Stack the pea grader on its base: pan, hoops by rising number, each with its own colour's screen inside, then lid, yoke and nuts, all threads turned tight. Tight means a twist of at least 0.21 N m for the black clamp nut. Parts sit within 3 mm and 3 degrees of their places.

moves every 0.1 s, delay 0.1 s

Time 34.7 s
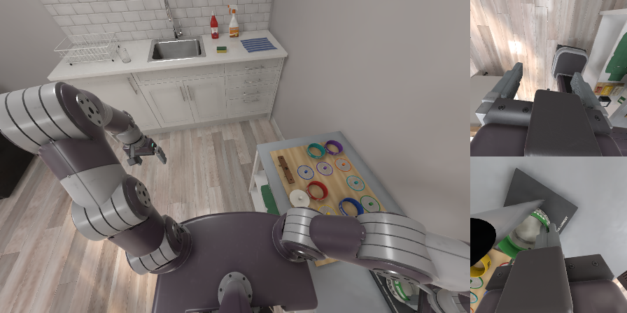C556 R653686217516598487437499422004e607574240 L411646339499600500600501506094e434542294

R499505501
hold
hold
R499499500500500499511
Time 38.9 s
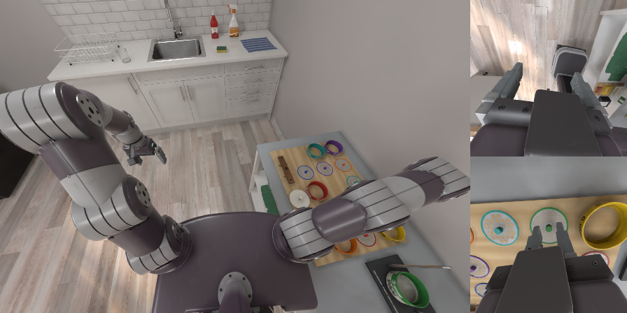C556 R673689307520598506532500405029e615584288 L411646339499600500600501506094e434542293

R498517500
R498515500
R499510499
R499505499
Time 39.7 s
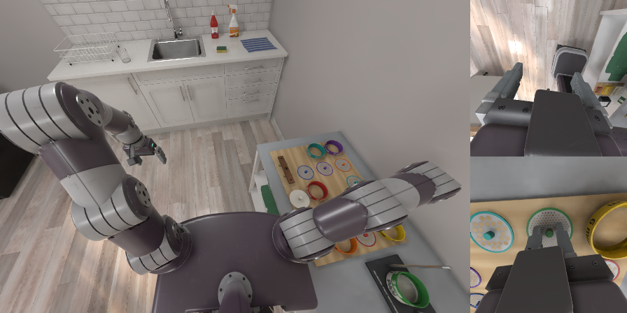C556 R672697307520598506532500405029e616590289 L411646339499600500600501507094e434542293

R499499499500500500500
hold
hold
R499498500
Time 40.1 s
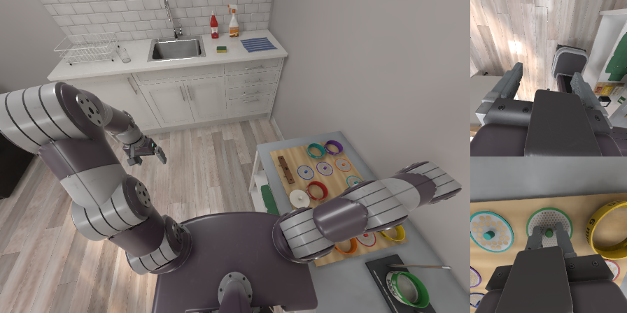C556 R672697307520598507532500405022e616591289 L411646339499600500600501506094e434542293

hold
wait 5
R499498498
hold
hold
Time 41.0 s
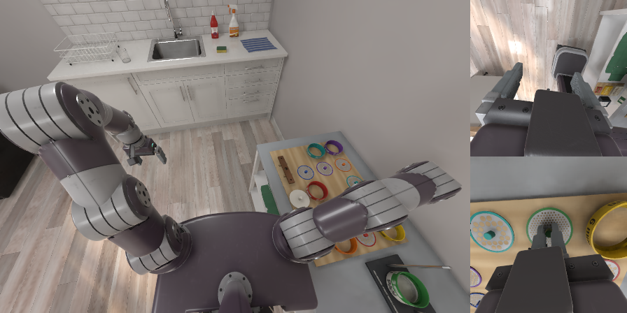C556 R672697307520598507532500405014e616590289 L411646339499600500600501506094e434542293

hold
R499490499
R498481498
R495471491
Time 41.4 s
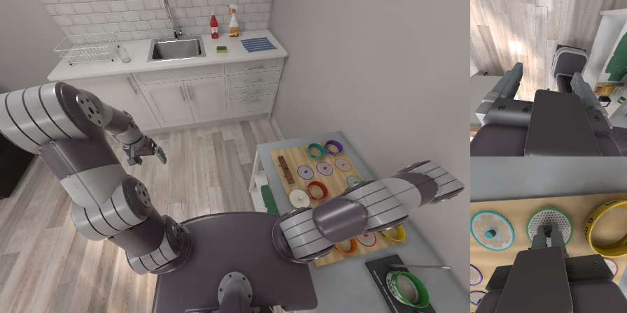C556 R672695307520598507532500405014e616589288 L411646339499600500600501506094e434542293

R490467482
R484471468499502500500
R478479457499504501500
R475486451499504501500
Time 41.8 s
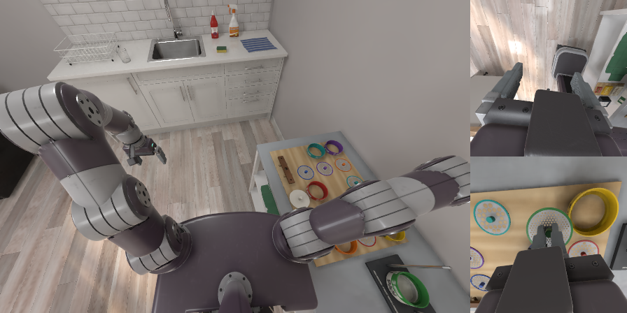C556 R667683297521598506530499405014e612577284 L411646339499600500600501507094e434542293

R474490449498504500500
R473492448498505500500
R473492449498506501500
R473493449497505501500
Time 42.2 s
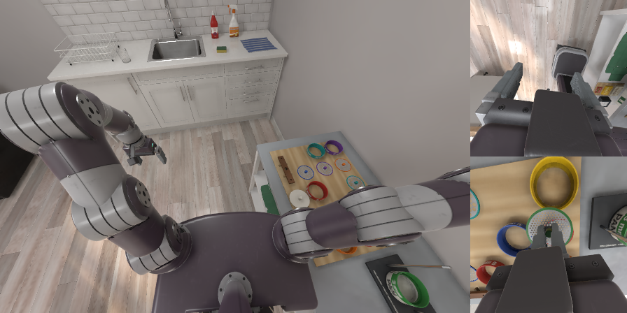C556 R656679276521598503524498403014e606567272 L411646339499600500600501507094e434542293

R473493448497505501500
R473495448498505501500
R473496448498505501500
R473498448498505501500
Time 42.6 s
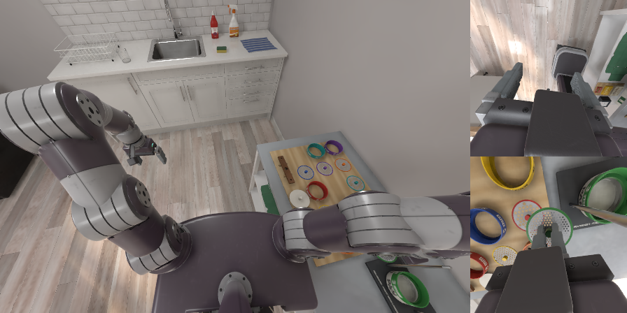C556 R645677256520598499517496401014e601560261 L411646339499600500600501506094e434542293

R476499449499505500500
R487500455500504500500
R500501461500504500500
R519502470501504500500
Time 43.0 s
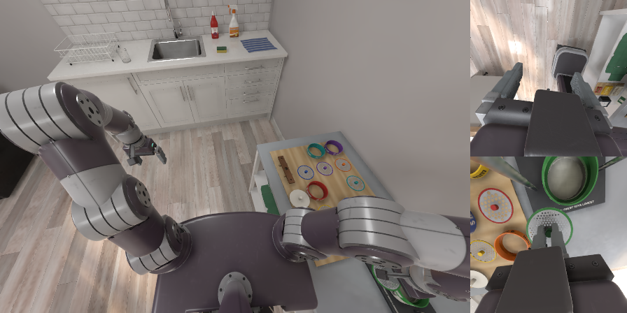C556 R638676234520598498510496401014e596560247 L411646339499600500600500506094e435542294

R534503478502503500500
R542503486503502499500
R543503492502502499500
R535501496501502499500
